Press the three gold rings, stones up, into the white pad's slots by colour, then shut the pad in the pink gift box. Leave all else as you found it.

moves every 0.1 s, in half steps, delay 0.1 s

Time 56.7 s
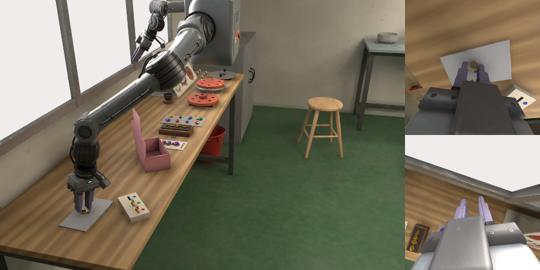C525 R410619745444583500478486597028e488560807 L401685510477597500579518558025e472567522

L500492502478586525500
L502492500474584525500
L500492498470582526500
L500494498466580526500
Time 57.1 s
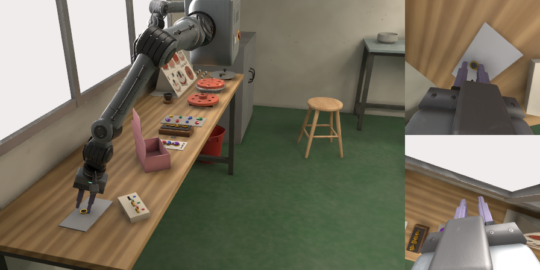C525 R410619745444583500478486597028e488560807 L401683510460592502592540494025e467555524

L500492498462578527500
L500492500458578527500
L500494500456576526500
L500494498452574528500
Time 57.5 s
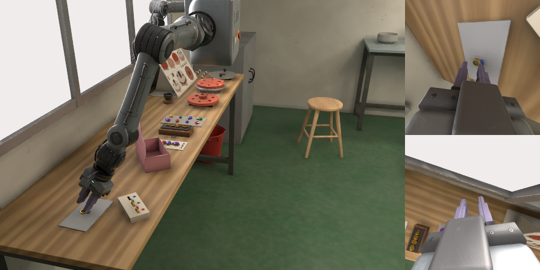C525 R410619745444583500478486597028e488560807 L402682510445583504561543433025e466554524

L502494498448570529500
L502494500446568527500
L502498500448562525500
L502502500455552522500
